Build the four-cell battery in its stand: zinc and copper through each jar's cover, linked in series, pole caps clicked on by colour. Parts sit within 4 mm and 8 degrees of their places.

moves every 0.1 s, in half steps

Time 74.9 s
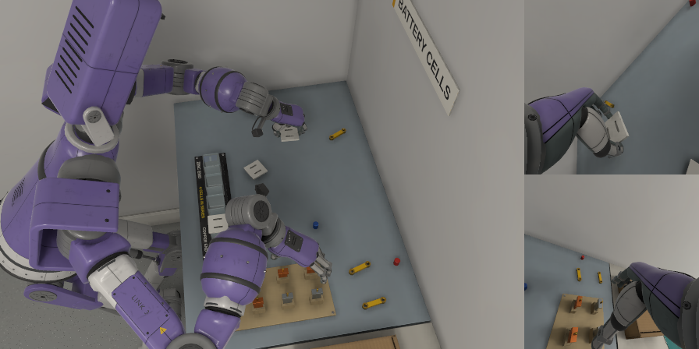C555 R513752363500600500596500472096t515488623i521606624m504606625r487607622e464713299 L511772475496597524401500487030t514484624i516423626m506455562r490457556e430743506

B434499500
B432499500
Lt502484497i500517497 B434499500
B438500499
B446500499
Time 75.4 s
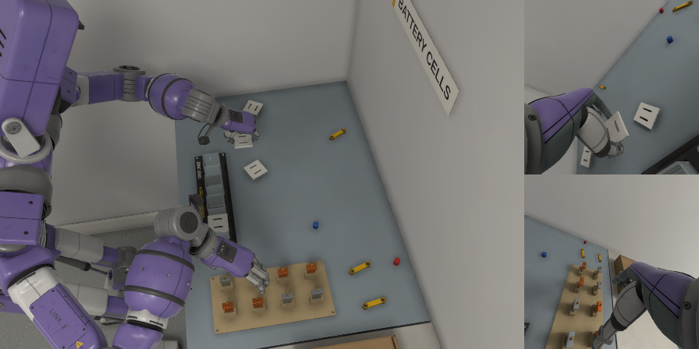C555 R479752358500600500596500472096t515488623i521606624m504606625r487607622e430713294 L477772470497597524401500487030t514484624i515423625m506455562r490457556e397743500

B456499500
B466499500
B480500500
hold
hold
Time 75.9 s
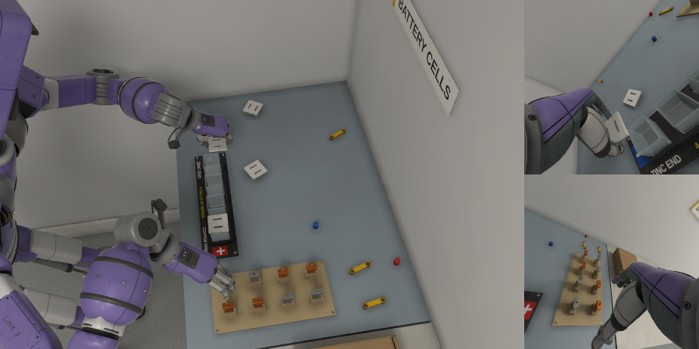C555 R464752355500600500596500472096t515488623i521606624m504606625r487607622e415713292 L462772468497597524401500487030t514484624i514423625m506455562r490457556e382743498

hold
hold
hold
hold
hold
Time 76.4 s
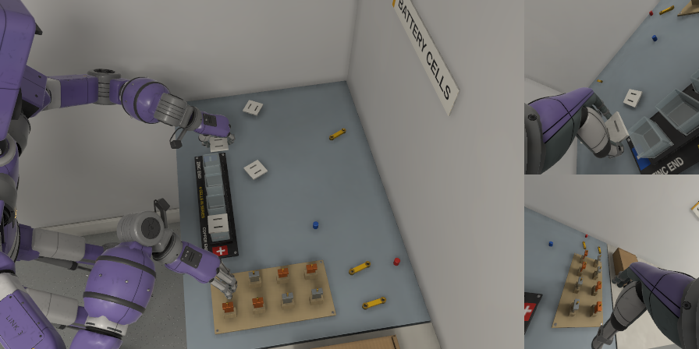C555 R465752356500600500596500472096t515488623i521606624m504606625r487607622e415713292 L463772468497597524401500487030t514484624i514423625m506455562r490457556e382743498

L498490495
L492482485
L483482467
L474490453503498499500
L474498453
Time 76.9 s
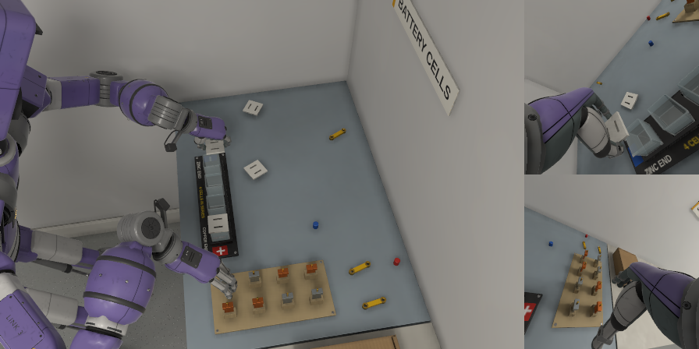C555 R465752356500600500596500472096t515488623i521606624m504606625r487607622e415713292 L460769462497597525401500486030t514484624i514423625m506455562r490457556e384744496

L480506465
L488516480502500501500
L495524493
L500518500
hold
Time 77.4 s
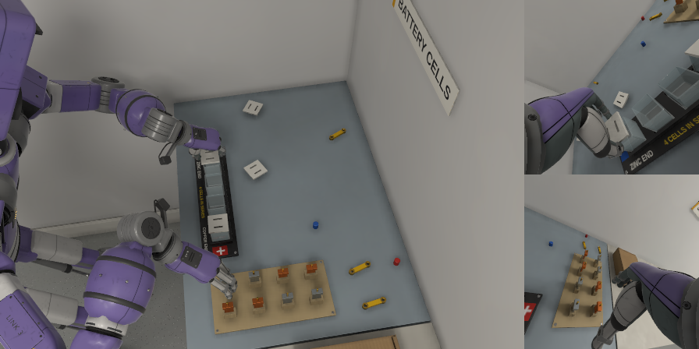C555 R465752356500600500596500472096t515488623i521606624m504606625r487607622e415713292 L457773457497597526401500486030t514484624i514423625m506455562r490457556e384747494

hold
L500500500
hold
L500504500
L502510501
L502512501
L500510500
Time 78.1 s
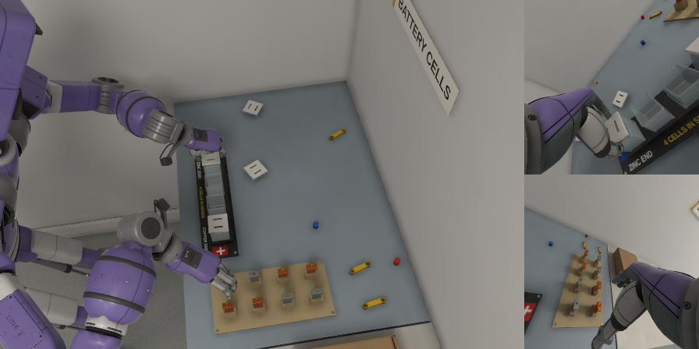C555 R465752356500600500596500472096t515488623i521606624m504606625r487607622e415713292 L457775457496597526401500486030t514484624i514423625m506455562r490457556e383747494

L500506500
L500506500
L500508500
L500508500
L500508500
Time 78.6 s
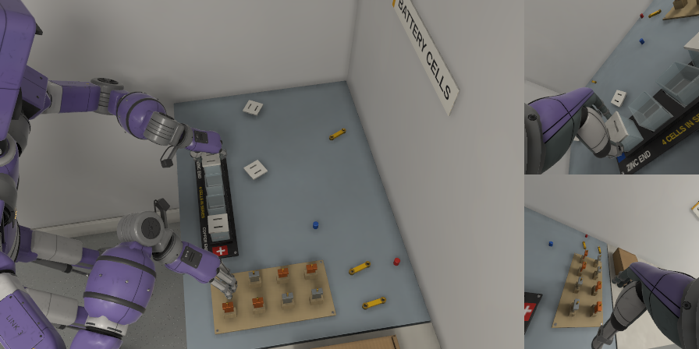C555 R465752356500600500596500472096t515488623i521606624m504606625r487607622e415713292 L457776457497597526401500486030t514484624i514423625m506455562r490457556e383748493

L500506500
L500504500
L500502500
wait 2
Lt501490499i502510499
Lt500498500i500502500
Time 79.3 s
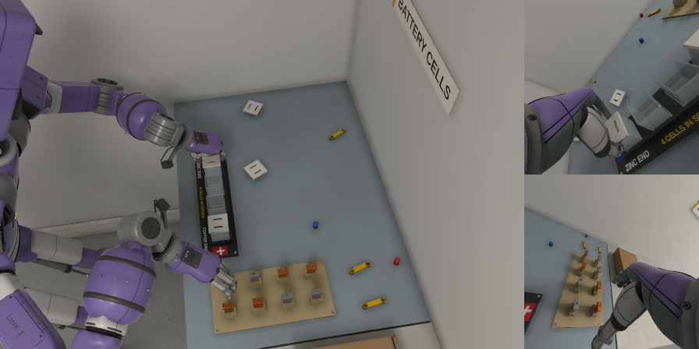C555 R465752356500600500596500472096t515488623i521606624m504606625r487607622e415713292 L457777457497597526401500486032t514485624i515422626m506455562r490457556e382748493

Lt500501500i500499500
Lt500501500i500499500
Lt500502500i500498500
Lt500502500i500498500
Lt500504500i500495500m500501503r500501503
Li500497500m500501506r500502506
Lt501502500m500500507r500503507
Lm500500506r500502506
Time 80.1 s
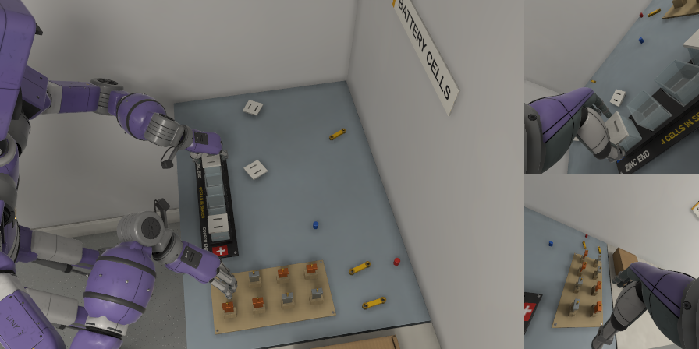C555 R465752356500600500596500472096t515488623i521606624m504606625r487607622e415713292 L457777457497597526401500486039t515490624i514417626m506456569r490460562e382748493

L500494500m500500506r500501504
L500476500r500500503
L501466498
L501476498
L498492499
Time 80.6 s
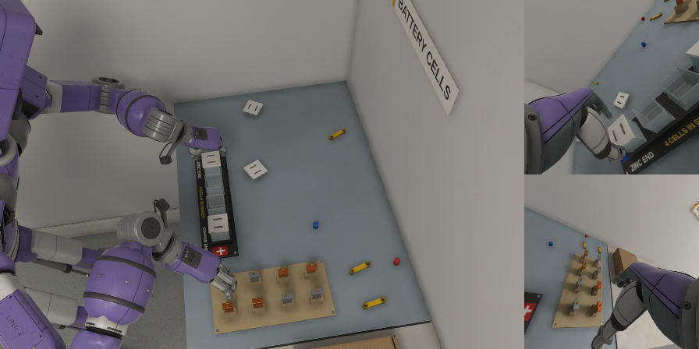C555 R465752356500600500596500472096t515488623i521606624m504606625r487607622e415713292 L457773457497597526401500486039t515490624i514417626m506456574r490460566e384747493

hold
hold
Li501499500m500500501
Lt500504501i502495501m499500509
Lt500511501i505487501m498492529
Lt500518499i506482499m499464546
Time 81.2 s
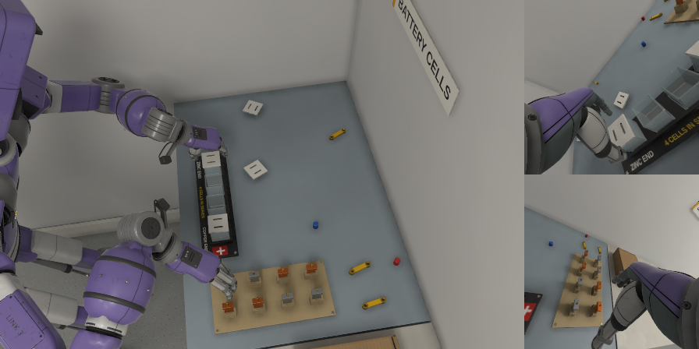C555 R465752356500600500596500472096t515488623i521606624m504606625r487607622e415713292 L457772457497597526401500486053t515498625i518407627m505454595r490460566e384747493

Lt500517498i506484498m500441540
Li505490498m501454521
Lm502473503
Lm501488499
hold
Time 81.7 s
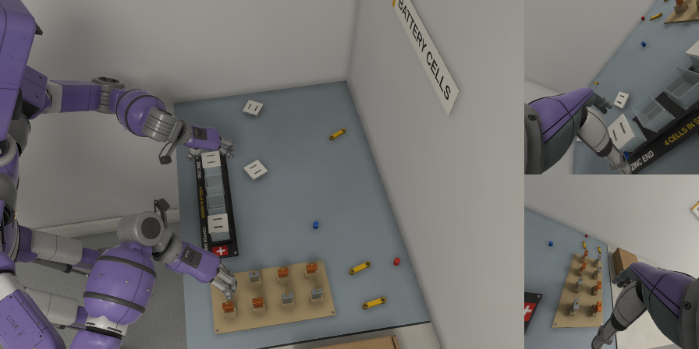C555 R465752356500600500596500472096t515488623i521606624m504606625r487607622e415713292 L457772457497597526401500486096t515512623i524394624m506396625r490460566e384747493

L503498499t500496501i500505501m500506500
L509490500498496499500t500491501i500510501m500512500
L521486502495490497500t500486501i500512500m500512500
L539492502490482497500t500487500m500511500
L558500505487476495500t500496500i500507499m500505500e533498474
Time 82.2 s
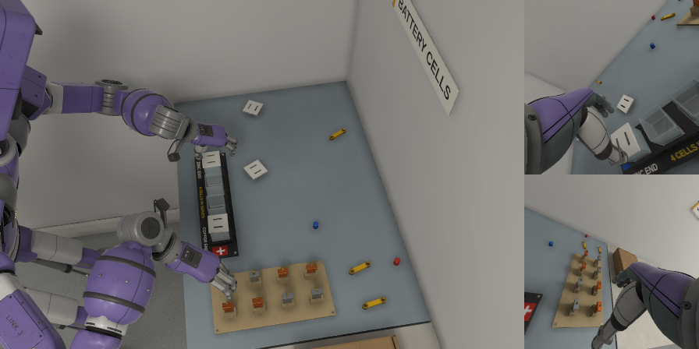C555 R465752356500600500596500472096t515488623i521606624m504606625r487607622e415713292 L463771457496598521403501477072t515497624i524408625m506410625r490460566e387747491

L572502505485470495500t500496500m500504500
L580504507484466492500t500494500
L580510507482466491500t500499500
L575518507484468492500t500498500i500502500m500502500
L563532505486472493500t500501500i500501500m500501500
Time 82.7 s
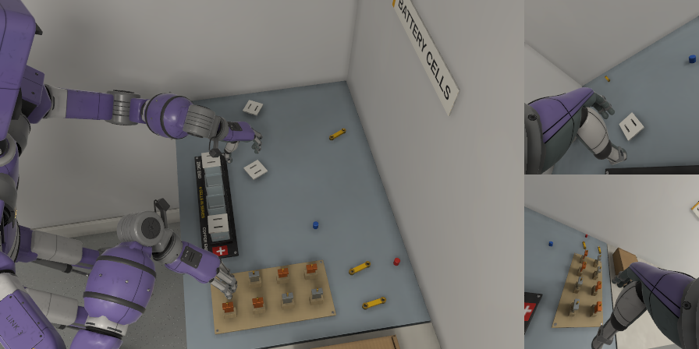C555 R465752356500600500596500472096t515488623i521606624m504606625r487607622e415713292 L482774459498600505413500451066t515494624i524413625m506413625r490460566e397747481

L547542504489478495500
L532554503493486496500i500499500
L520556501496492496500
L509548500499496497500
L502530501
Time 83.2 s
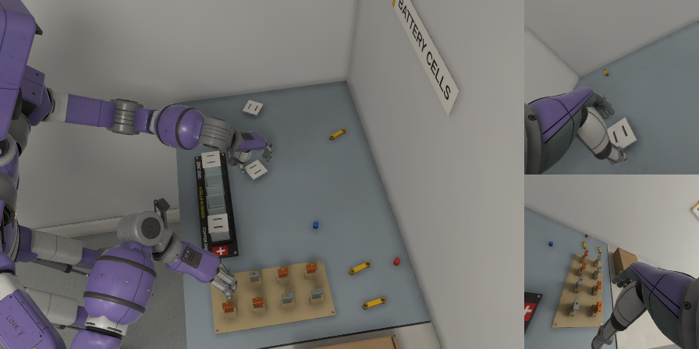C555 R465752356500600500596500472096t515488623i521606624m504606625r487607622e415713292 L489786459500600500418500442066t515494624i524413625m506413625r490460566e399749474

L500516500
hold
hold
L500512500498498499500e500500504
L500524500
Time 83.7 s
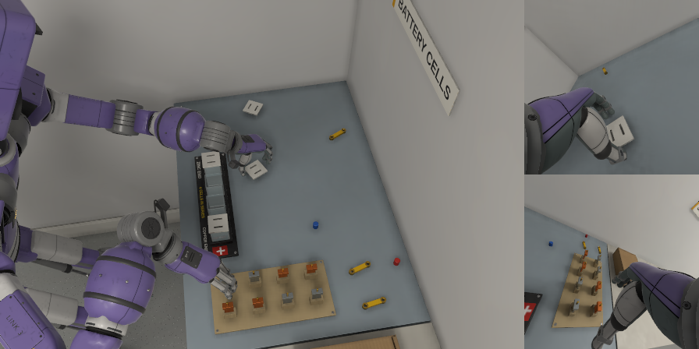C555 R465752356500600500596500471096t515488623i521606624m504606625r487607622e415713292 L489789459500600500419500442066t515494624i524413625m506413625r490460566e399750474

L499528502
L500524500
L500514500
hold
L500502500
Lt500497500i500504500m500503500
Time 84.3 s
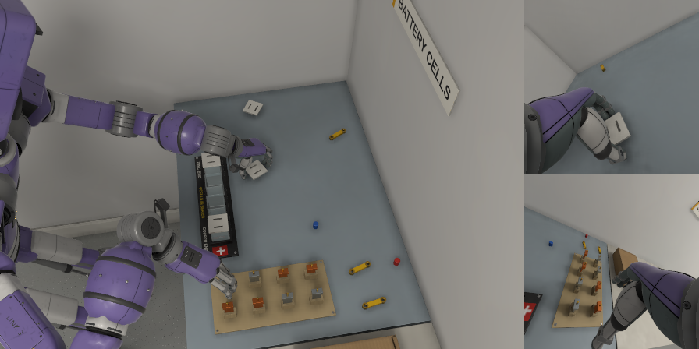C555 R465752356500600500596500472096t515488623i521606624m504606625r487607622e415713292 L489793459500600500419500442066t515494624i524413625m506413625r490460566e398751474

Lt500495500i500506500m500505500
hold
Lt500495500i500505500m500505500
Lt500496500i500505500m500505500
Lt500496500i500505500m500505500
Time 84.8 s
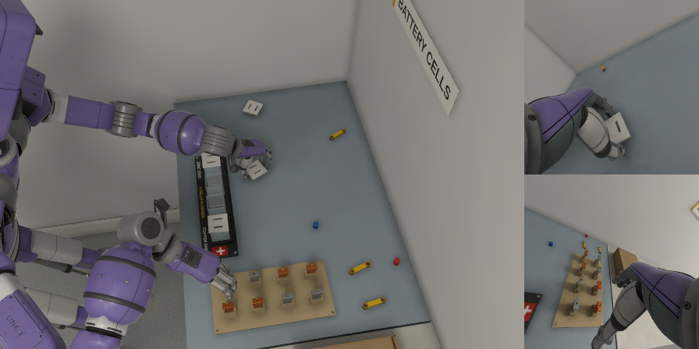C555 R465752356500600500596500472096t515488623i521606624m504606625r487607622e415713292 L489793459500600500419500442052t515488624i524421625m506420625r490460566e398751474

Lt500496500i500505500m500505500
Lt500501500i500500501m500505500
Li500499500m500505500
Lt500496500i500502500m500501500
Lt500488499i500504499m500501499r500500498
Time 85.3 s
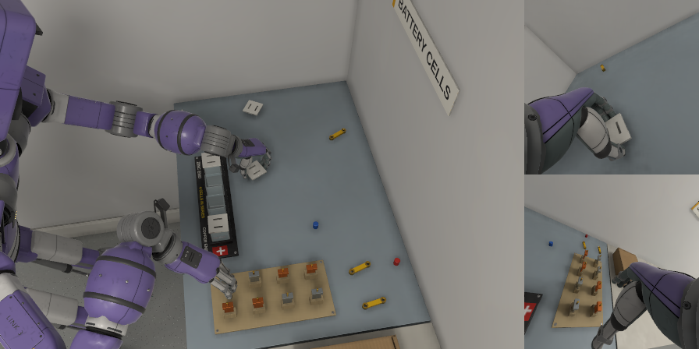C555 R465752356500600500596500472096t515488623i521606624m504606625r487607622e415713292 L489793459500600500419500442050t515488625i524423625m506423625r490460566e398751474

Lt501482498i499508499m500504499r500500497
L500498500t501483498m500506499
L498478499t501483498i499510499m500509499r500500497
L496454498500502500500m500509498r500500497
L487434491500506500500
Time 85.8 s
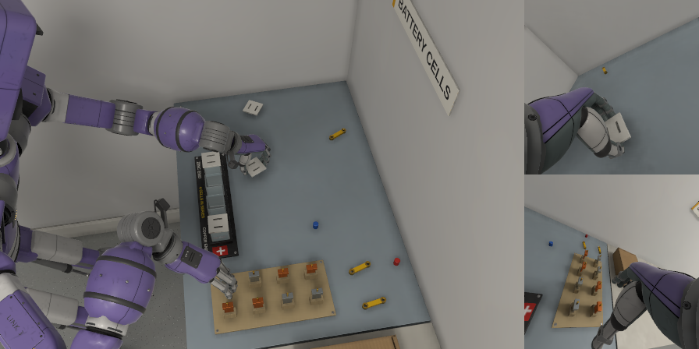C555 R465752356500600500596500472096t515488623i521606624m504606625r487607622e415713292 L488787459500600500418500442047t515486625i524424626m506423625r490460561e399750475

L475430483500512500500r500500497
L458434472500520500500
L442442464500528500500
L427454454500534500500t501483497r500499498e470500536
L419462448501540503500
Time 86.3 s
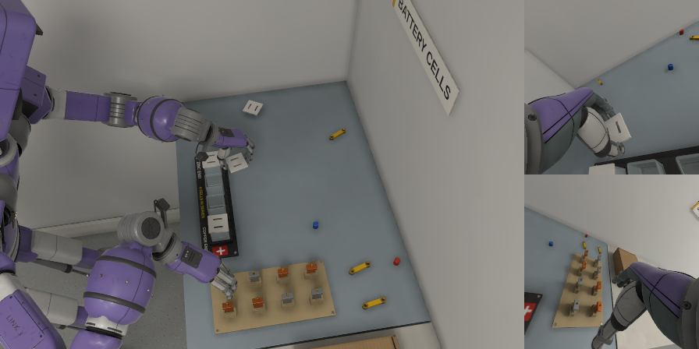C555 R465752356500600500596500472096t515488623i521606624m504606625r487607622e415713292 L474772450501600500408501462047t515486625i524424626m506424625r490459558e394750482

L420474450501538503500
L429482455499534502500r500499499
L447498467499526502500
L467512477499516502500
L481522488499508502500r500499499
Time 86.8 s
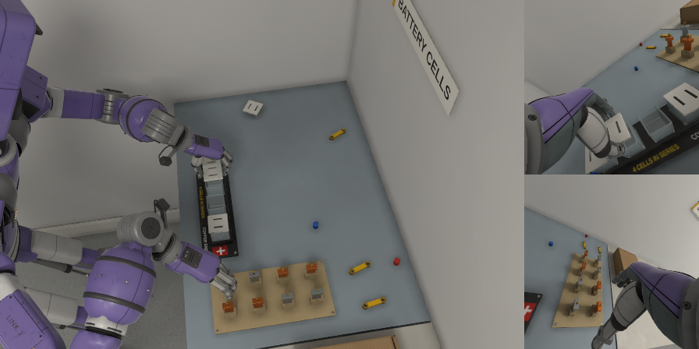C555 R465752356500600500596500472096t515488623i521606624m504606625r487607622e415713292 L461770441501600500401501484047t515486624i524424626m506424625r490458556e387751487

L492524494
L498518499
hold
hold
hold
L500502500
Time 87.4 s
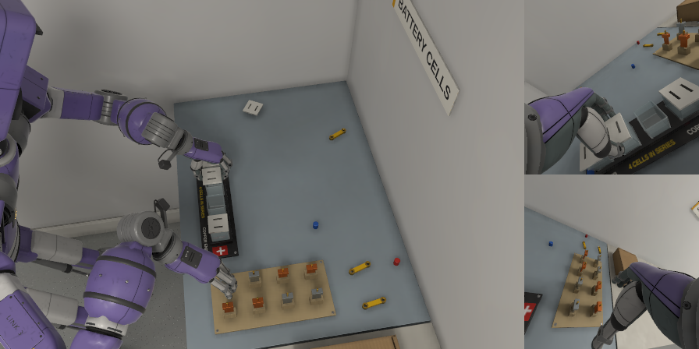C555 R465752356500600500596500472096t515488623i521606624m504606625r487607622e415713292 L460773440500600500401500485047t515486624i524424626m506424625r490457556e385752487

L503506499500498500500
L503510499
L503510499500498500500
L502508501
L500508500
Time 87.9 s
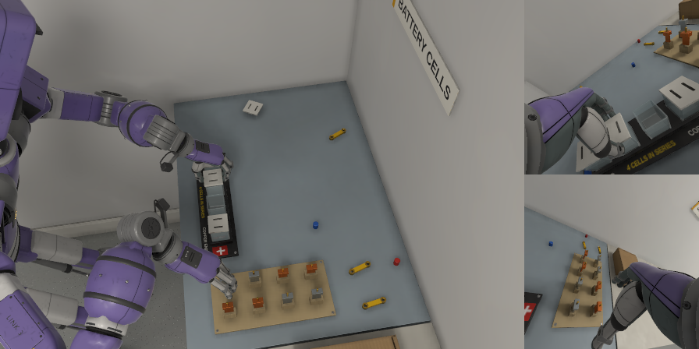C555 R465752356500600500596500472096t515488623i521606624m504606625r487607622e415713292 L460775440500600500401500484047t515486624i524424626m506424625r490457556e385753486

L500508500
L500506500
L500506500
L500508500
L500508500
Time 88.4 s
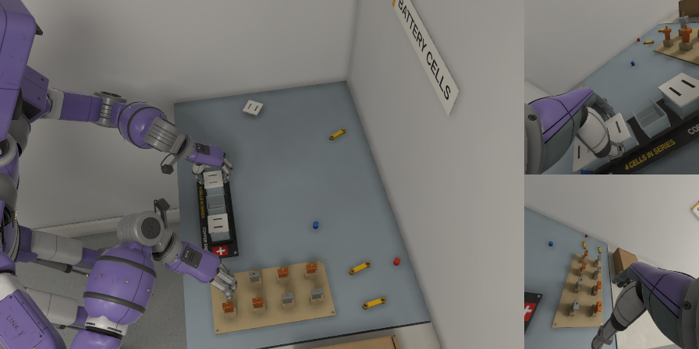C555 R465752356500600500596500472096t515488623i521606624m504606625r487607622e415713292 L460777440500600500401500484047t515486624i524424626m506424625r490457556e384754486

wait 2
Lt501489499i500506499m500505499
Lt500497500i500501500m500501500
Lt500501500i500499500m500499500
Lt500501500i500498500m500499500
Lt500502500i500498500m500498500
Lt500502500i500498500m500497500
Lt500504500i500494500m500495500r500501503
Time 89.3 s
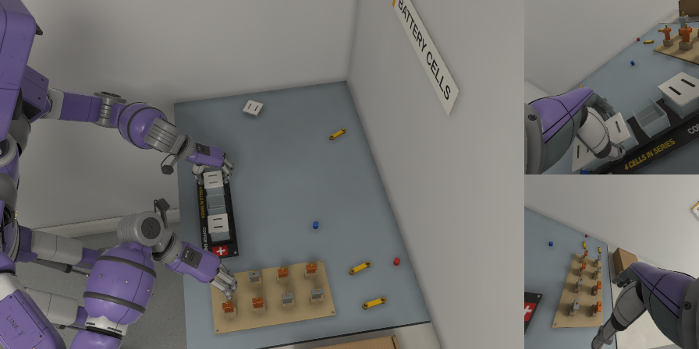C555 R465752356500600500596500472096t515488623i521606624m504606625r487607622e415713292 L460778440500600500401500484054t515489625i524421626m506420625r490457556e384754486

Lt500502500i500495500r500502506
Lr500502507
Lt500499500r500501506
L500494500r500501504
L500480500r500500503
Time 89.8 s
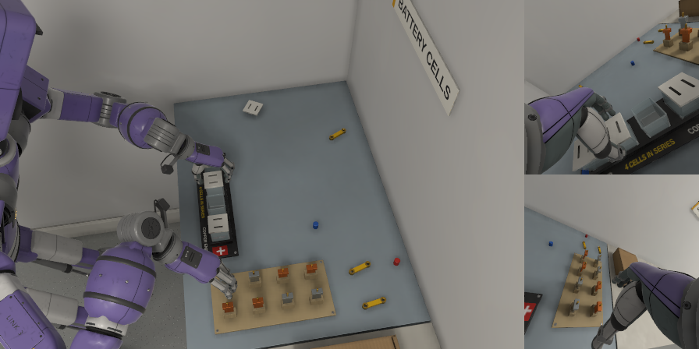C555 R465752356500600500596500472096t515488623i521606624m504606625r487607622e415713292 L460777440500600500401500484059t515490624i524416626m506417625r490460564e384754486

L501468503t500504500i500496500m500496500
L505470512500496500500t500504500r500500501
L511478528500490500500
L517492551500482500500e501486516
L524498573500474500500e495484522
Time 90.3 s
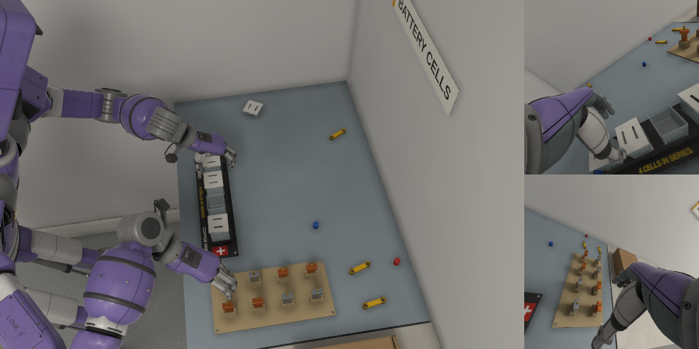C555 R465752356500600500596500472096t515488623i521606624m504606625r487607622e415713292 L462771446500600500403500477066t515494625i524413626m506413625r490460566e386751488

L528500591500468500500
L533500602500462500500
L533500607500462500500
L533500607501462498500
L533500607503462499500
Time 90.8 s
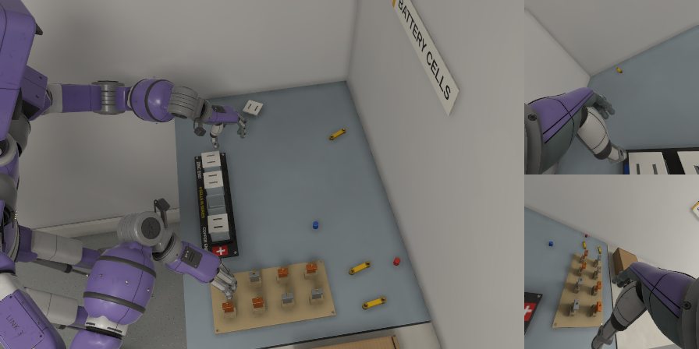C555 R465752356500600500596500472096t515488623i521606624m504606625r487607622e415713292 L471772474500600499417500445066t515494625i524413626m506413625r490460566e385748492

L534500605503462499500
L536500606500462500500e519478507
L534500605500462500500e524476506
L533500607501462498500e529474501
L533502602503464499500
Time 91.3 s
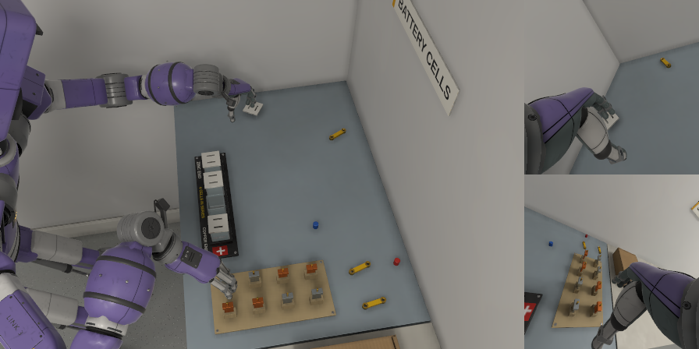C555 R465752356500600500596500472096t515488623i521606624m504606625r487607622e415713292 L479772499500600499437499422066t515494625i524413626m506413625r490460566e391742493

L532510597503466499500
L528520586503468499500
L521532569501474498500
L518542549501482498500
L512550533503490499500
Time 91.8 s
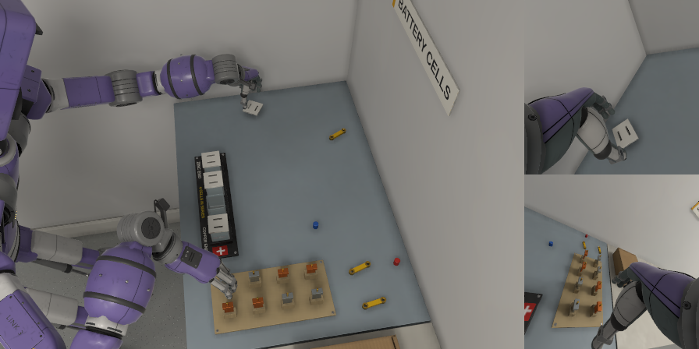C555 R465752356500600500596500472096t515488623i521606624m504606625r487607622e415713292 L485779520500600499460500408066t515494625i524413626m506413625r490460566e399737490

L508552520502494501500
L503542508
L502530501501498498500
L500516500
hold
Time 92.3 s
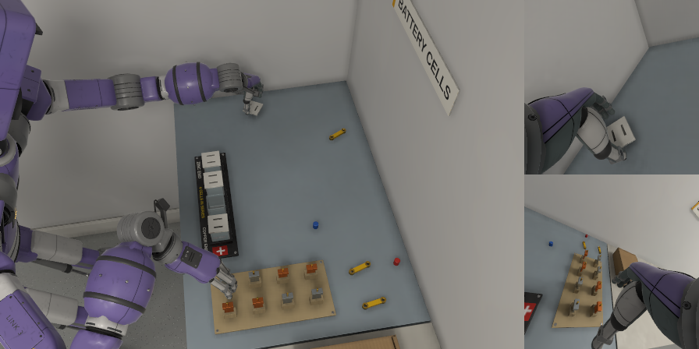C555 R465752356500600500596500472096t515488623i521606624m504606625r487607622e415713292 L486787522500600500462500408066t515494625i524413626m506413625r490460566e401738487

hold
hold
L500512500500502500500
L502524501
L500528500
L500522500
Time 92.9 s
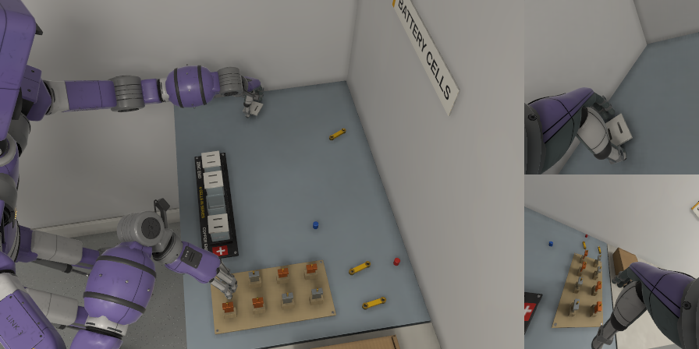C555 R465752356500600500596500472096t515488623i521606624m504606625r487607622e415713292 L486791522500600500461500408066t515494625i524413626m506413625r490460566e401738486

L500514500
L500506500
hold
Lt500497500i500502500m500503500
Lt500495500i500504500m500505500
Lm500505500
Lt500496500i500504500m500505500
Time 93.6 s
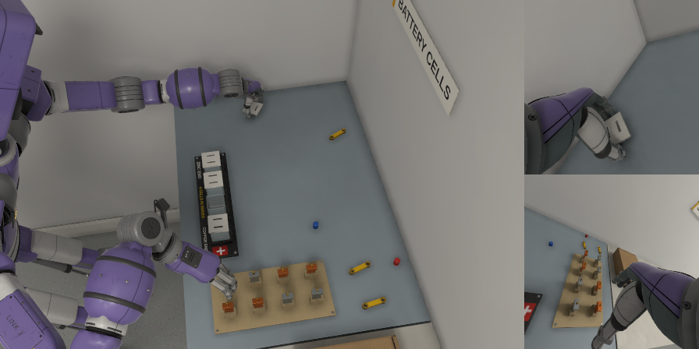C555 R465752356500600500596500472096t515488623i521606624m504606625r487607622e415713292 L486793522500600500461500408058t515490625i524416626m506417625r490460566e401739485

Lt500496500i500504500m500505500
Lt500496500i500505500m500505500
Lt500496500i500505500m500505500
Lt500501500i500505500m501500500
Li500506500
